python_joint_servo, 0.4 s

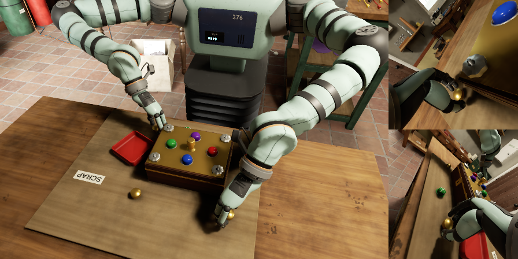R joints 75 75 -70 125 89 -53 32, 450 -140 34, 0 0 -100, 58 82 0, 30, tips 13 18 105, 20 60 106, 5 61 105. L joints 101 47 -98 73 99 -42 38, 667 114 33, 0 0 -100, -89 45 0, 31, tips 13 -17 104, 20 -60 106, 5 -61 105. Torso joints 210. Base. Camera 947 119 558, -68 -20 -70, -26 97 -2
right.servo_j([1.311, 1.304, -1.218, 2.183, 1.554, -0.922, 0.550])
right.gripper.move(0.030)
right.move_thumb(0.013, 0.018, 0.105)
right.move_index(0.020, 0.060, 0.106)
right.move_middle(0.005, 0.061, 0.105)
left.servo_j([1.754, 0.815, -1.712, 1.277, 1.735, -0.738, 0.668])
left.gripper.move(0.031)
left.move_thumb(0.013, -0.017, 0.104)
left.move_index(0.020, -0.060, 0.106)
left.move_middle(0.005, -0.061, 0.105)
torso.move(0.210)
base.move(0.000, 0.000, 0.000)

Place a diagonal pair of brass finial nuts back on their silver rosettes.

right.servo_j([1.301, 1.298, -1.221, 2.180, 1.537, -0.915, 0.551])
right.gripper.move(0.016)
right.move_thumb(0.013, 0.024, 0.105)
right.move_index(0.020, 0.049, 0.106)
right.move_middle(0.005, 0.053, 0.105)
left.servo_j([1.747, 0.813, -1.714, 1.277, 1.724, -0.729, 0.671])
left.gripper.move(0.017)
left.move_thumb(0.013, -0.023, 0.104)
left.move_index(0.020, -0.050, 0.106)
left.move_middle(0.005, -0.053, 0.105)
